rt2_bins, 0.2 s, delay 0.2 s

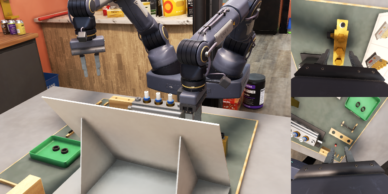R 588 -200 215, 0 0 -100, 58 -82 0, 32. L 627 180 97, 0 0 -100, 100 1 0, 64. Base. Camera 1363 422 542, -80 -43 -41, -44 89 -8

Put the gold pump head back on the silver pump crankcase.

0 128 128 128 128 128 128 181 128 128 113 128 128 128 107 128 128 128
